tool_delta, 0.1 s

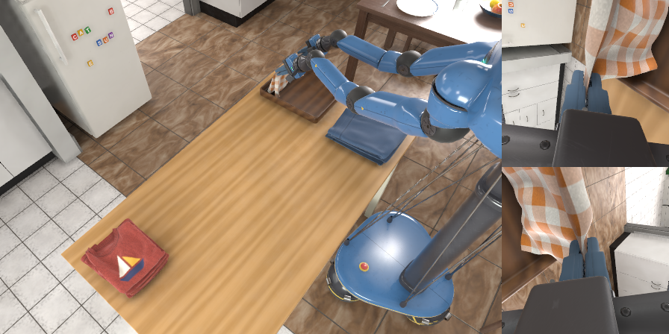R 214 1057 1454, -59 64 48, -50 -76 41, 6. L 103 1055 1320, -59 64 49, 49 77 -41, 6. Base. Camera 1213, -2 80 60, 100 2 0

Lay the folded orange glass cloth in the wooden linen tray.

R499486494502499499499 L499514494497500500498 B500500500
